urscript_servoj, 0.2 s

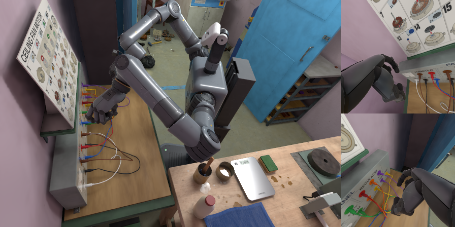R joints 132 43 -104 94 -81 78 -30, 538 37 295, 35 38 -86, 40 -89 -23, 18, tips 17 22 108, 26 70 109, 6 44 75, -13 41 67. L joints 103 105 -70 111 -107 106 -111, 471 386 383, 3 15 -99, -61 -78 -13, 18, tips 18 -22 107, 26 -70 109, 6 -44 75, -13 -40 67. Torso joints 644. Base. Camera 282 818 951, -7 -67 -74, -99 -7 16
servoj([2.2954, 0.7444, -1.8228, 1.6384, -1.4124, 1.3688, -0.5306]) # right
rq_move(207) # right
set_thumb([0.017, 0.022, 0.108]) # right
set_index([0.026, 0.070, 0.109]) # right
set_middle([0.006, 0.044, 0.075]) # right
set_ring([-0.013, 0.041, 0.067]) # right
servoj([1.7906, 1.8317, -1.2130, 1.9343, -1.8679, 1.8429, -1.9358]) # left
rq_move(207) # left
set_thumb([0.018, -0.022, 0.107]) # left
set_index([0.026, -0.070, 0.109]) # left
set_middle([0.006, -0.044, 0.075]) # left
set_ring([-0.013, -0.040, 0.067]) # left
set_torso([0.644])
set_base([0.000, 0.000, 0.0000])

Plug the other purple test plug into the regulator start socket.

servoj([2.2943, 0.7452, -1.8221, 1.6381, -1.4105, 1.3680, -0.5315]) # right
rq_move(206) # right
set_thumb([0.018, 0.023, 0.108]) # right
set_index([0.027, 0.070, 0.109]) # right
set_ring([-0.013, 0.041, 0.066]) # right
servoj([1.7908, 1.8337, -1.2128, 1.9357, -1.8676, 1.8425, -1.9360]) # left
rq_move(206) # left
set_index([0.026, -0.071, 0.109]) # left
set_middle([0.006, -0.044, 0.074]) # left
set_base([0.000, 0.000, -0.0002])
